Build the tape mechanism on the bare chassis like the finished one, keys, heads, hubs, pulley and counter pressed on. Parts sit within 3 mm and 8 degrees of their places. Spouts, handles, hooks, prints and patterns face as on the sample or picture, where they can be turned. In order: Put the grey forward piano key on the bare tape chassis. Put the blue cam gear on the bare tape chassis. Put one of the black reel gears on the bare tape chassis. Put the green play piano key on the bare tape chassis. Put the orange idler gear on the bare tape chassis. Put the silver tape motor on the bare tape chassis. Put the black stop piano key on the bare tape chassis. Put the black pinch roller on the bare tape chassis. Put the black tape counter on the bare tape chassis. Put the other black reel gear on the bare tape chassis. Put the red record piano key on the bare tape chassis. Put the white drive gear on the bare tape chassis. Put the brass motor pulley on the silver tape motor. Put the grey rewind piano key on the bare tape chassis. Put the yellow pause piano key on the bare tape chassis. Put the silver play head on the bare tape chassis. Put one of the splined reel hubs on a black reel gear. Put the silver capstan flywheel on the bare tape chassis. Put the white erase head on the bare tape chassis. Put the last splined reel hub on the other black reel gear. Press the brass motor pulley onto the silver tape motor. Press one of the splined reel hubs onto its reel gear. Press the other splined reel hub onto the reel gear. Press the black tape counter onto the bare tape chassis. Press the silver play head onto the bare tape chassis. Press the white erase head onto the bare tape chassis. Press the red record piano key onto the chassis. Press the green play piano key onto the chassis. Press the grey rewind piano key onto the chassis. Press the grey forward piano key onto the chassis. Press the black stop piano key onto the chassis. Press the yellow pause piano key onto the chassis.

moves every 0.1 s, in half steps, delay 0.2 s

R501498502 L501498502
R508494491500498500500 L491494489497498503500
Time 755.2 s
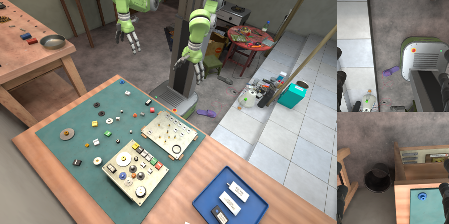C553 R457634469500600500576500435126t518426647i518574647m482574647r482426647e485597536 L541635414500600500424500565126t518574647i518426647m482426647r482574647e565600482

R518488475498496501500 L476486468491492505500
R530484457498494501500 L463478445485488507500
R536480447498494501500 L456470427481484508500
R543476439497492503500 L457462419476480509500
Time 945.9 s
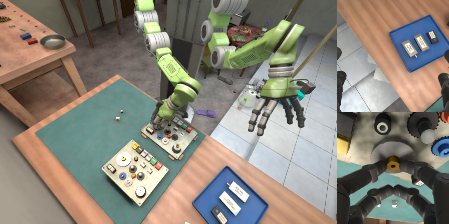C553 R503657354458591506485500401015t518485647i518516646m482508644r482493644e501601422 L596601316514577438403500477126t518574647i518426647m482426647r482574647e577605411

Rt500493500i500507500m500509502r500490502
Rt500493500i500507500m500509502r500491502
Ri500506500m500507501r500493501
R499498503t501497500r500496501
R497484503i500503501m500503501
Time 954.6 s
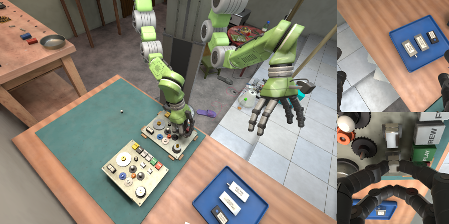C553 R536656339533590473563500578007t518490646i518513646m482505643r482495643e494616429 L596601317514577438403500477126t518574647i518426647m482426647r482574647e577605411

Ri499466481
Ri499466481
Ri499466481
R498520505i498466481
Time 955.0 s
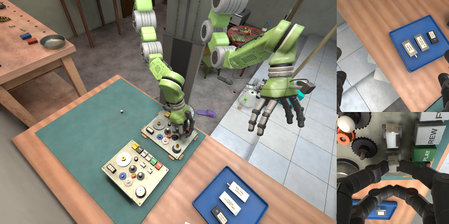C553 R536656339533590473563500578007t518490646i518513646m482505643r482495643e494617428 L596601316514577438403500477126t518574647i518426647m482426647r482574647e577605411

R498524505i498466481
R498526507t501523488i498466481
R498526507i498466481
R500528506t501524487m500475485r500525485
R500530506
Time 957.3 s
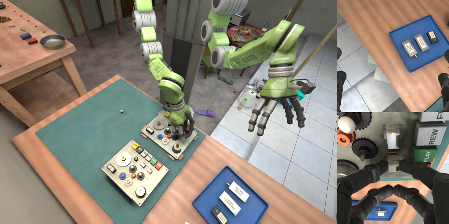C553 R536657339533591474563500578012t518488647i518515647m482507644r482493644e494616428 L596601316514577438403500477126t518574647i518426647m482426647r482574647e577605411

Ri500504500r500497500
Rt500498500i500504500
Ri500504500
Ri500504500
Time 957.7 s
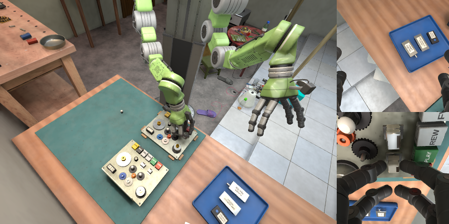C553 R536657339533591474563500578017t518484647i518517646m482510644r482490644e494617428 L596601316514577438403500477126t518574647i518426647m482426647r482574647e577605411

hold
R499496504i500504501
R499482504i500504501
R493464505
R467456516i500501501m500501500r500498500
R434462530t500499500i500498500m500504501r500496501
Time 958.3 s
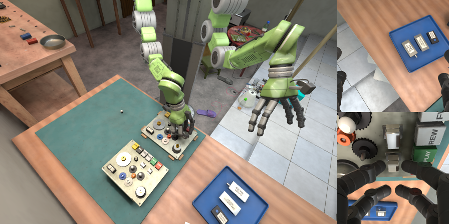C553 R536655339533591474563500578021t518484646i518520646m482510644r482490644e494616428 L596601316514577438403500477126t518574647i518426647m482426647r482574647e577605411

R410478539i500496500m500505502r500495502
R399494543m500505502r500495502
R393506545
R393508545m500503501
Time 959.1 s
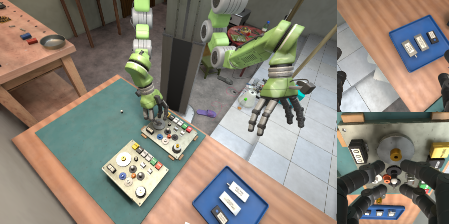C553 R500651354533590473563500578019t518483646i518517646m482517646r482484646e479622444 L596601316514577438403500477126t518574647i518426647m482426647r482574647e577605411

R393510545
R395510544
R399510543
R406510540
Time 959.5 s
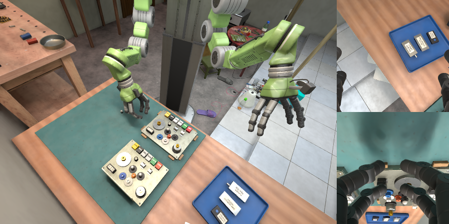C553 R479653363533590473563500578019t518483646i518517646m482517646r482483646e473623451 L596601316514577438403500477126t518574647i518426647m482426647r482574647e577605411

R432516531
R462522518
R486516509
R497504503e499518498
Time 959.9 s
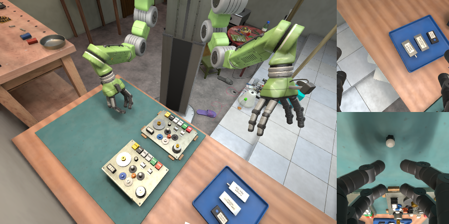C553 R462656370533590473563500578019t518483646i518517646m482517646r482483646e470624454 L596601316514577438403500477126t518574647i518426647m482426647r482574647e577605411

R501500502500502500500
hold
hold
R501506502
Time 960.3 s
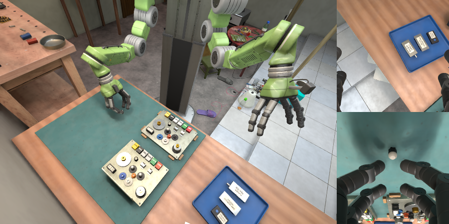C553 R461657370533590473563500577019t518483646i518517646m482517646r482483646e470624454 L596601316515577438403500477126t518574647i518426647m482426647r482574647e577605411

R501514502499500503500
R503520501
R501522502
R501520502
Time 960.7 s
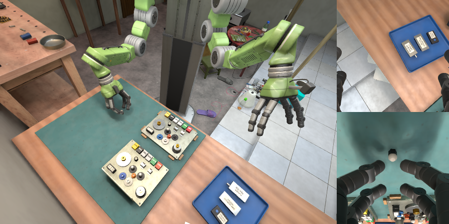C553 R461659370532591473563501577019t518483646i518517646m482517646r482483646e470626455 L596601316515577438403500477126t518574647i518426647m482426647r482574647e577605411

R501514502
R501506502
hold
hold
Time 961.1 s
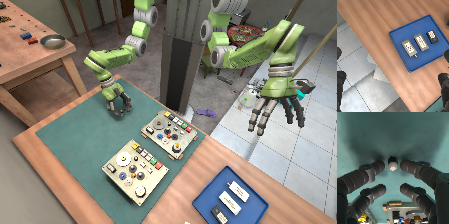C553 R461663370532591473563501577018t518483646i518517646m482517646r482483646e470627456 L596601316515577438403500477126t518574647i518426647m482426647r482574647e577605411

Rt500505500i500496500m500495500r500504500
hold
Rt500505500m500495500
Rt500504500i500496500m500495500r500504500
Rr500504500
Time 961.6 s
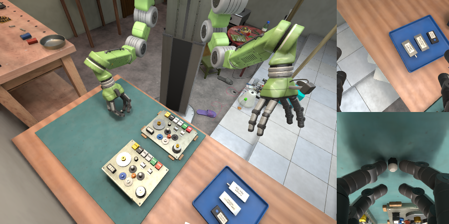C553 R461663370532591473563501577011t518487646i518514646m482514647r482486646e470627456 L596601316515577438403500477126t518574647i518426647m482426647r482574647e577605411

Rt500499500i500501500
Rt500503498i500495498m500496498r500503498
Rt500507497i500491496m500492496r500507497
Rt500509496i500488495m500491495r500508496
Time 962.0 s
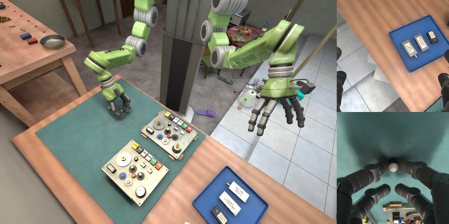C553 R461663370532591473563501577010t518488647i518514647m482510647r482490646e470627456 L596601316515577438403500477126t518574647i518426647m482426647r482574647e577605411

Rt500507498i500491497m500495498r500505498
R503490501t500504499i500495499m500499500r500501500
R506474500t500503499i500496499m500501501r500499501
R522462490
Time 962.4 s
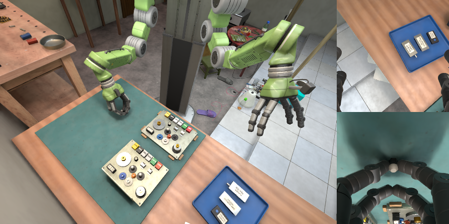C553 R461663370532591473563501577007t518490646i518513646m482506644r482493644e471627456 L596601316515577438403500477126t518574647i518426647m482426647r482574647e577605411

R549458476i500495498
R572464463501498497500
R584470457
R589478453i500494498m500499499r500501499
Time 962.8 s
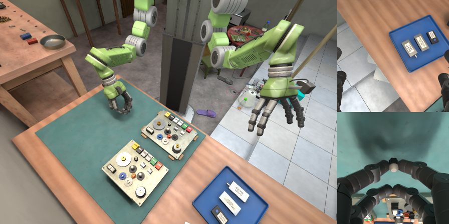C553 R468655367532591473563501577008t518489646i518513646m482507645r482492645e472624452 L596601316515577438403500477126t518574647i518426647m482426647r482574647e577605411

R591484452i500495499
R593486452i500494498m500498499
R593488452t500505498i500493497m500497499r500502499
R591488452t500506498i500491497m500496499r500503499
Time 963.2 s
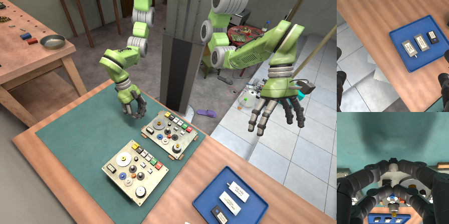C553 R487652357533591474563500578008t518489646i518513646m482506645r482492645e476621444 L596601316515577438403500477126t518574647i518426647m482426647r482574647e577605411

R591488452t500507497i500490496m500495498r500505498
R591488452i500490496m500495498r500506498
R591490452498502501500t500508497i500489496m500494498
R588492455t500507497m500494497
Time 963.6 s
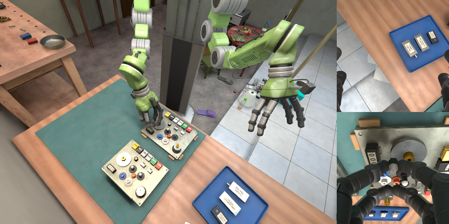C553 R506650346533591474563499578007t518490646i518513646m482505644r482492644e483617434 L596601316515577438403500477126t518574647i518426647m482426647r482574647e577605411

R583498459
R561508469
R532518482
R511520494
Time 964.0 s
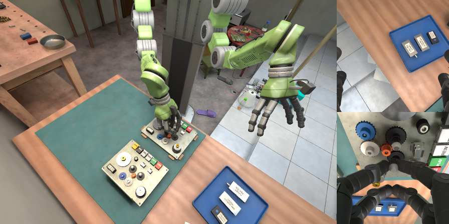C553 R524649337532591474563500577007t518490646i518513646m482505644r482493645e490612426 L596601316515577438403500477126t518574647i518426647m482426647r482574647e577605411

Rt500506497i500491496m500496498r500504498
Rt500503499i500494498m500500499r500500499
Ri500496498m500501500r500499500
hold
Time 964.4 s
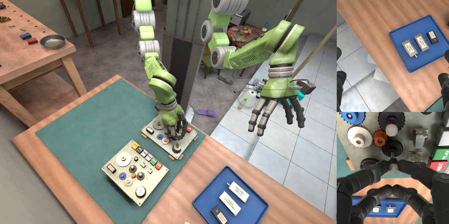C553 R527652335532591473563500577007t518489646i518513646m482505644r482493645e491613425 L596601316515577438403500477126t518574647i518426647m482426647r482574647e577605411

R499500503
R497504503
R496506501
R498506501
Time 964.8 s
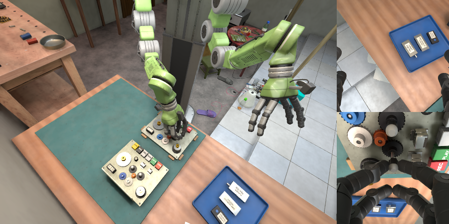C553 R527652335532591473563500577008t518489647i518513646m482506644r482491645e490613426 L596601316514577438403500477126t518574647i518426647m482426647r482574647e577605411

R499506503
R499508503
R499510503
R499514503
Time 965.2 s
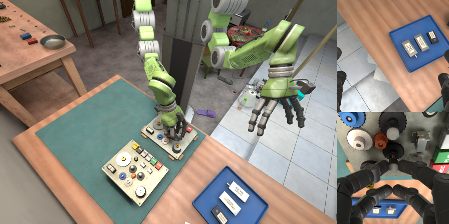C553 R527654335533591473563500577008t518489647i518513646m482506644r482491645e490614426 L596601316514577438403500477126t518574647i518426647m482426647r482574647e577605411

R498514505
hold
hold
hold
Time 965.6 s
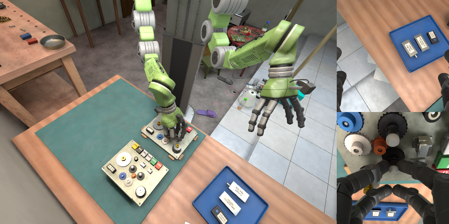C553 R527657335532591473563500577008t518489647i518513646m482506644r482491645e490614426 L596601316514577438403500477126t518574647i518426647m482426647r482574647e577605411

Rt500502499i500498499e499516498
Rt500501500i500499500
Rt500499500i500501500m500501500r500499500
Rt500498500i500502500m500502500r500498500
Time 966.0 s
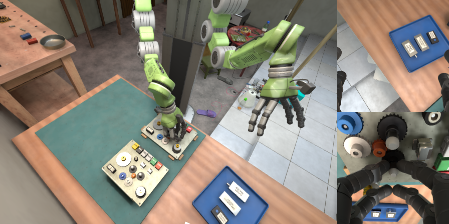C553 R527657335533591473563500577009t518489647i518514646m482506644r482491645e490616426 L596601316514577438403500477126t518574647i518426647m482426647r482574647e577605411

Rt500497500i500502500m500503500r500497500
Rt500497500i500503500m500504500r500496500
Rt500496500i500503500m500507501r500496501
Rm500507502r500495502
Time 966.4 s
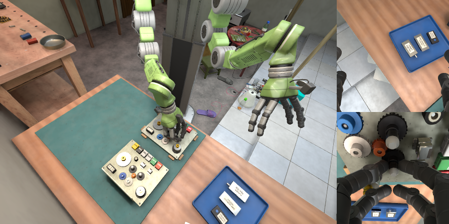C553 R527657335533591473563500577013t518486647i518516646m482508644r482489645e490616426 L596601316514577438403500477126t518574647i518426647m482426647r482574647e577605411

Rt500498500i500500501m500506502
Rr500497501
R499492503
R499478503m500501500
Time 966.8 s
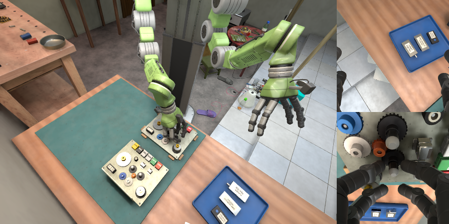C553 R527657335533591473563500577019t518483647i518518646m482516646r482484646e490616426 L596601316514577438403500477126t518574647i518426647m482426647r482574647e577605411

R501462491501500504500m500501500r500499500
R507452472508498510500
R512454451512498515500
R513464436515498518500
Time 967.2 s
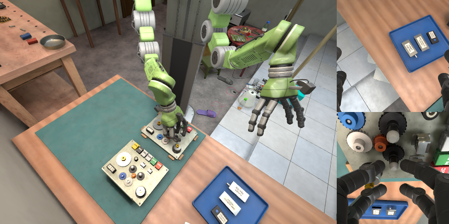C553 R527652334531592474563501577018t518483647i518517647m482517646r482483647e492611421 L596601316515577438403500477126t518574647i518426647m482426647r482574647e577605411

R511480441514498516500
R506494464509500512500
R502506487
R498504501
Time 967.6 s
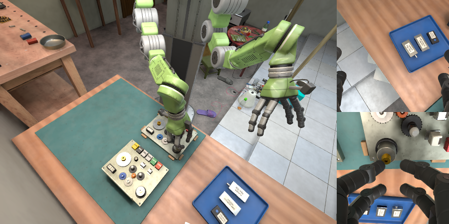C553 R529647322521597485562499579018t518483647i518517647m482517647r482483647e498592406 L596601316515577438403500477126t518574647i518426647m482426647r482574647e577605411

hold
hold
hold
R501506502t500506500i500494500m500495500r500505500
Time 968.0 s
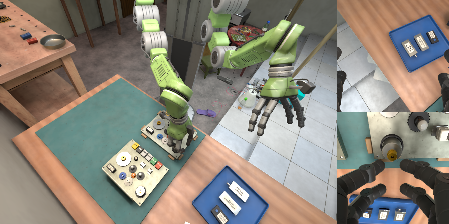C553 R529647321519597485562500578018t518483647i518517647m482517647r482483647e498592405 L596601317515577438403500477126t518574647i518426647m482426647r482574647e577605411

R501512502
Rt500506500i500494500m500495500r500505500
R499502503t500506500i500494500m500495500r500505500
Rt500505500i500494500m500495500r500505500
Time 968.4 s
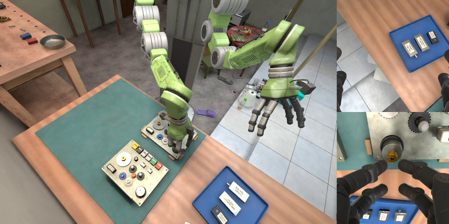C553 R529649321519597485562500578008t518488647i518513647m482513647r482486647e498593405 L596601316514577438403500477126t518574647i518426647m482426647r482574647e577605411

Rt500506500i500494500m500495500r500505500
Rm500495500r500505500
R499500504t500502499i500496498m500498499r500502499
R498508505t500505498i500491497m500494498r500506498
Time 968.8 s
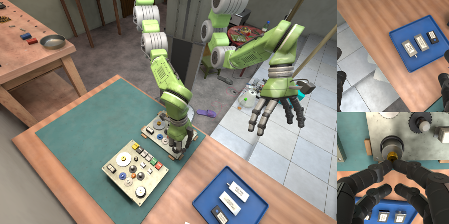C553 R529650321519597485562500578000t518494647i518507648m482508647r482492647e498593405 L596601316514577438403500477126t518574647i518426647m482426647r482574647e577605411

R498518505t500506498
R496536508t500506498i500492497
R496556512t500520489i500472484m500475486r500525486
R496562512503498501500t500533477i500456465m500458467r500542467
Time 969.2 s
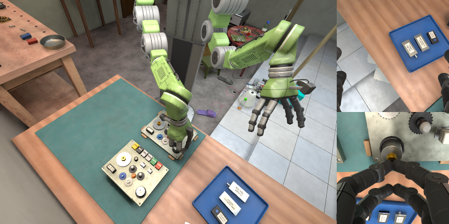C553 R529651321519597484562500578000t518494648i518506647m482506646r482494647e498593406 L596601317514577438403500477126t518574647i518426647m482426647r482574647e577605411

R494568513t500541467i500450452m500452453r500549453
R494568513r500548453
R494564513i500450453
R495536508r500547454
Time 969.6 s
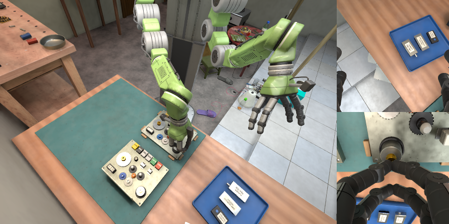C553 R530651321519597482562503578000t518494647i518505645m482504645r482496646e498593405 L596601318514576437403500477126t518574647i518426647m482426647r482574647e577605411

R496508506
R497492503
R497478503i500453455
R498472505
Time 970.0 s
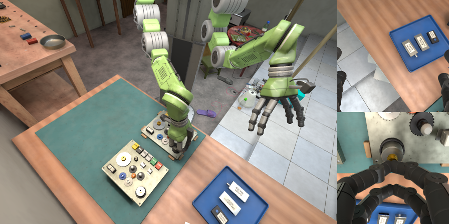C553 R529652321518597485562501579000t518495646i518503644m482504645r482496646e498592405 L596602316514577438403500477126t518574647i518426647m482426647r482574647e577605411

R499474509
R497488522
R495498534
R492512550
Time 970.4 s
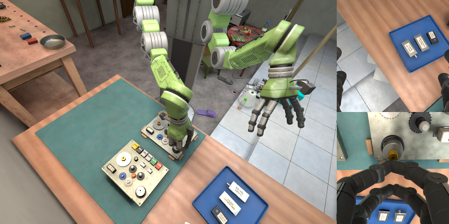C553 R529647321519597485562500579000t518494646i518503644m482504645r482496646e498593406 L596601316514577438403500477126t518574647i518426647m482426647r482574647e577605411

R493516556
R494520553t501537471i500455459m500455458r500545458
R494518543t501532477i500461468m500461467r500539467
R496520525t500526483i500468477m500468476r500532476
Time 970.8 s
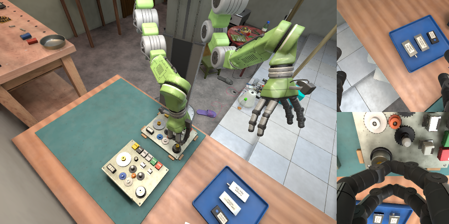C553 R528650331519597485562500579000t518494646i518503644m482504645r482496646e496603415 L596601316514577438403500477126t518574647i518426647m482426647r482574647e577605411

R498524511t500520487i500475484m500476483r500524483
R498538507t500513492i500484491m500485490r500515490
R497552510t500516490i500481489m500481488r500519488
R498558511t500531479i500465474m500464471r500537471
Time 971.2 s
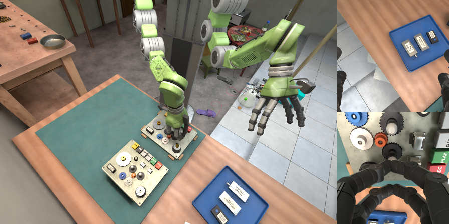C553 R528653335519597484562501579000t518493646i518502643m482505645r482495645e495606418 L596601316514577438403500477126t518574647i518426647m482426647r482574647e577605411

R497558510t500539470i500457462m500455457r500545457
R497558510t500536475i500460469m500458464r500542464
R497552510t501533479i500464475m500462470r500539470
R499528504t501530483i500468481m500466476r500535476
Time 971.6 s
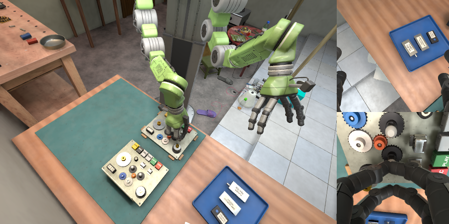C553 R527654335518597482562502578000t518493645i518501640m482504644r482495644e496606418 L596601317514577437403500477126t518574647i518426647m482426647r482574647e577605411

R501500502t501496502i500506507m500501503r500499503
R500486500i500505506r500500502
R497480503t500502500i500504504m500499501
R485482516t500510496i500497498m500491495r500509495
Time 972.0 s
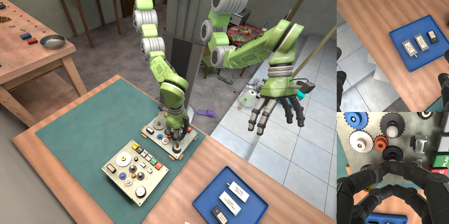C553 R527654335518597485562501579000t518490647i518501643m482506646r482494646e496605417 L596601316514577438403500477126t518574647i518426647m482426647r482574647e577605411

R467490533t500511496i500493496m500489495r500511495
R459498538t500510495i500491495m500488494r500513494
R464500530t500510496i500489495m500488494r500513494
R479502514t500510495i500488494m500486493r500514493
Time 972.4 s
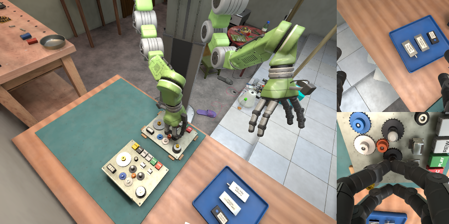C553 R523651338519597485562500579000t518493646i518504645m482506646r482494646e493608422 L596601316514577438403500477126t518574647i518426647m482426647r482574647e577605411

Rt500511495i500487494m500485493r500515493
Rt500508496i500491496m500490495r500511495
Rt500502499i500499500m500497499r500503499
Rm500498499e501518497
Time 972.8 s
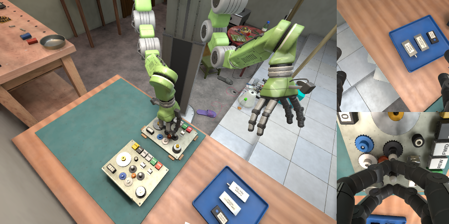C553 R520652341519597485562500579000t518493646i518504645m482505646r482495646e491609424 L596601316515577438403500477126t518574647i518426647m482426647r482574647e577605411

Ri500499499r500503498
Rm500497498
hold
hold
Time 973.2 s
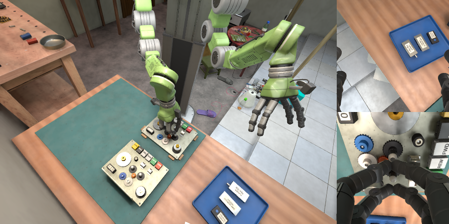C553 R520652341519597485562500579000t518493646i518506646m482507646r482494646e491610423 L596601316514577438403500477126t518574647i518426647m482426647r482574647e577605411

R497498503
R496500506
R496508506500502500500
R498520505
R498536507
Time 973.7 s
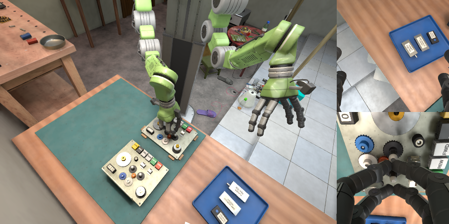C553 R520652341519597485562500579000t518493646i518506645m482507646r482494646e491610424 L596601316514577438403500477126t518574647i518426647m482426647r482574647e577605411

R499548509t500505498i500492497m500493497r500507497
R498552511
R498554511
R497554510m500493497r500507497
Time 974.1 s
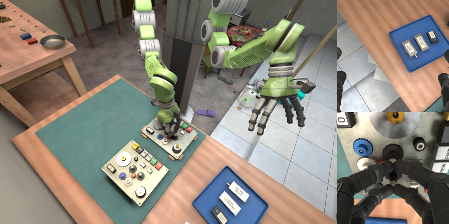C553 R520654341519597483563501578000t518494645i518509645m482506646r482494646e491612424 L596601317514577437403500477126t518574647i518426647m482426647r482574647e577605411

R497548510i500491498
R498522505
R497498503
R498484501
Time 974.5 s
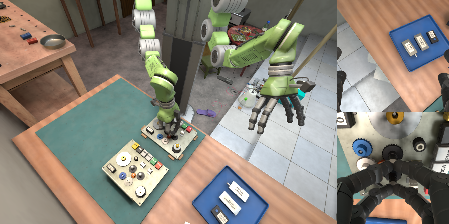C553 R520654341518597483563502578000t518493645i518508645m482506646r482494646e491611424 L596601317514577437403500477126t518574647i518426647m482426647r482574647e577605411

R494478502i500490497m500492497r500508497
R475480502t500505498i500489496m500491497r500509497
R453492504t500504498m500492497
R430504502t500505498i500490496m500490496r500510496
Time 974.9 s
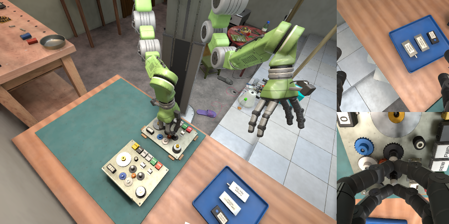C553 R519651341519597485562500578000t518495646i518507646m482506646r482494646e491610424 L596601316514577438403500477126t518574647i518426647m482426647r482574647e577605411

R422510501t500506497i500489495m500489495r500511495
R425510499t500507497i500488494m500488494r500512494
R443510501t500508496i500487493m500487493r500513493
R469514503t500509496i500485493m500485493r500515493
